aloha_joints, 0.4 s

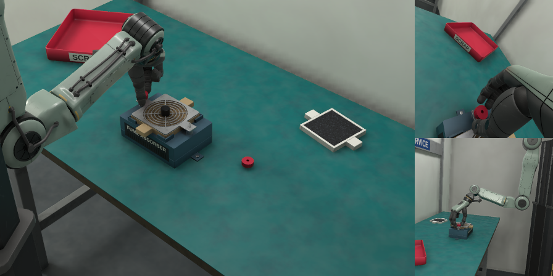R joints 28 -2 108 24 -78 -40, 512 -119 102, -1 1 -100, 97 23 0, 32, tips 19 31 149, 30 82 150, 8 81 150, -13 49 79. Torso joints 834. Base. Camera -693 -530 992, 76 16 -63, 21 -98 1
[0.485, -0.043, 1.889, 0.416, -1.355, -0.697, 0.27, 0.019, 0.031, 0.149, 0.030, 0.082, 0.150, 0.008, 0.081, 0.150, -0.013, 0.049, 0.079, 0.834, 0.000, 0.000, 0.000]

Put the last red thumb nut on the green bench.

[0.334, -0.123, 1.970, 0.054, -1.208, -0.085, 0.27, 0.020, 0.031, 0.148, 0.030, 0.082, 0.150, 0.008, 0.082, 0.150, -0.013, 0.049, 0.079, 0.834, 0.000, 0.000, 0.000]
